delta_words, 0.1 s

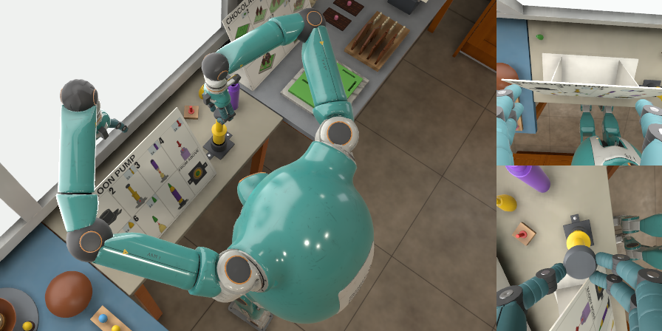R -14 1245 767, 3 100 2, 68 -1 -73, 28, tips 0 -23 145, 12 26 147, -12 19 145. L -300 1090 557, 0 100 0, 60 0 80, 126, tips 0 75 145, 12 -74 147, -12 -74 147. Base. Camera 1466, 6 90 43, 100 -6 0

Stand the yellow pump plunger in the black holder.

R left 1 down 14 near 1 tipright 1 close 15t500518493i500480493m500495499 L right 0 B500500500
